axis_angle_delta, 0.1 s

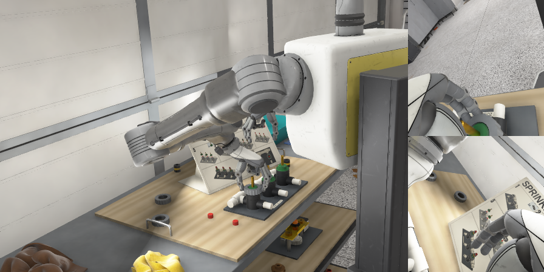R 606 -161 200, 0 0 -100, 55 84 0, 76, tips 11 5 134, 26 97 136, 7 97 136, -11 43 71. L 470 -9 94, 1 0 -100, 56 83 1, 52, tips 13 -17 134, 25 -86 136, 7 -85 135, -11 -45 61. Base. Camera -700 833 741, 83 -47 -30, -52 -85 -7

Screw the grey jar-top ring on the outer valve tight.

right position: 0.0 0.0 0.0; gripper: 7.6; thumb: 0.0 0.1 0.0; index: 0.0 -0.1 0.0; middle: 0.0 0.1 0.0; ring: 0.0 0.0 0.0
left position: -0.1 0.0 0.0; rotation: 0.00 0.02 -1.00 25.5; gripper: 3.7; thumb: 0.0 -2.0 -0.3; index: -0.1 1.1 -0.1; middle: 0.0 1.0 -0.2; ring: -0.1 -0.2 0.0
base: 0.0 0.0 0.0
